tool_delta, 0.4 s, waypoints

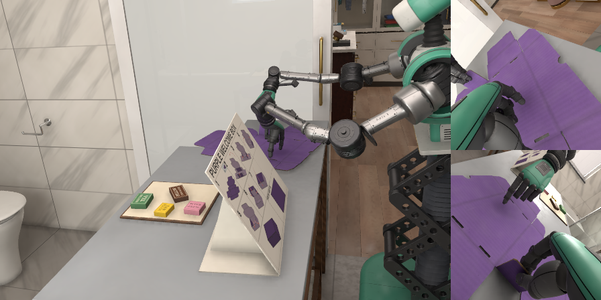R 132 586 1721, -15 98 -10, -33 -14 -93, 0, tips 16 40 124, 22 53 125, 7 50 124, -10 41 58, -21 40 53. L 143 613 1473, -8 100 -5, -48 -8 -87, 55, tips 15 1 124, 15 -94 125, 6 -44 74, -10 -40 66, -21 -39 60. Base. Camera 645, -3 38 93, 100 8 0

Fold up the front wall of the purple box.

R500500500500500500500t501529486i498485493m497487493r499502498l500501498 L500500500500500500499t500501500i500501500m500500500r500499500l500500500 B434487499
